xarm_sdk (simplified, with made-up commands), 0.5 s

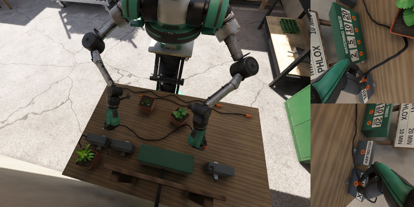R 586 -247 88, 38 -60 -70, 71 68 -19, 4, tips 15 32 124, 16 59 126, 7 45 62, -10 43 56, -22 42 51. L 575 272 111, 12 66 -74, -69 59 42, 3, tips 12 -34 125, 16 -59 125, 6 -45 63, -10 -43 56, -22 -42 51. Base. Camera 795 106 837, -48 -15 -86, -24 97 -3
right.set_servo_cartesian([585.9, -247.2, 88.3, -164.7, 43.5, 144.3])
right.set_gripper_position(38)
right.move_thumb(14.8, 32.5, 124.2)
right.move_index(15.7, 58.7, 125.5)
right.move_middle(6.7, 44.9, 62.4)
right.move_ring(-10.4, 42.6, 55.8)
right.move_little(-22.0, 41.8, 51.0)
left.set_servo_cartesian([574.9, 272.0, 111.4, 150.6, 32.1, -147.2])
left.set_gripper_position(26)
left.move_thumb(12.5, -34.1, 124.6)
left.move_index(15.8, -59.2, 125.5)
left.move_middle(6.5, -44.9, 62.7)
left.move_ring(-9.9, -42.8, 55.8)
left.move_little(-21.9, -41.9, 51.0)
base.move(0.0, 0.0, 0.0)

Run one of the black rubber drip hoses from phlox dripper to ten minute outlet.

right.set_servo_cartesian([587.8, -264.5, 88.4, -164.0, 43.8, 166.4])
right.set_gripper_position(0)
right.move_thumb(17.2, 45.2, 120.6)
right.move_index(17.7, 47.2, 122.0)
right.move_middle(6.7, 44.9, 62.3)
right.move_ring(-10.2, 42.5, 55.9)
right.move_little(-21.4, 41.0, 51.2)
left.set_servo_cartesian([574.8, 176.5, 105.8, 137.8, 26.9, -171.6])
left.set_gripper_position(0)
left.move_thumb(17.9, -50.9, 119.2)
left.move_index(18.1, -44.5, 120.1)
left.move_middle(6.4, -44.9, 63.0)
left.move_ring(-10.0, -42.9, 55.5)
left.move_little(-21.3, -41.3, 51.0)
base.move(0.0, -0.2, 0.0)
